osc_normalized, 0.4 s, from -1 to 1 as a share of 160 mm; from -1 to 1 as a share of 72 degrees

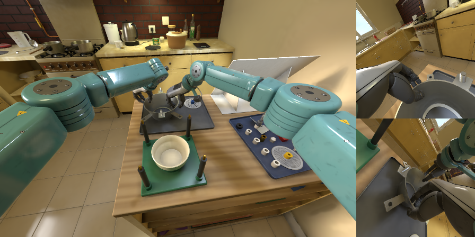R 673 26 934, 25 -6 -97, 22 98 0, 15, tips 15 31 124, 24 61 126, 7 62 126. L 708 182 936, 26 -6 -96, -22 -98 0, 17, tips 15 -31 124, 23 -62 126, 6 -63 125. Base. Camera 180 3 1300, 74 2 -67, 3 -100 0

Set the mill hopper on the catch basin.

[-0.004, 0.000, -0.009, 0.000, 0.000, 0.000, 1.00, 0.001, 0.042, 0.001, 0.002, -0.020, -0.004, 0.000, -0.055, -0.005, 0.001, -0.006, -0.009, 0.000, 0.000, 0.000, 0.94, 0.001, -0.030, 0.000, 0.001, 0.061, -0.005, 0.000, 0.044, 0.001, 0.000, 0.000, 0.000]
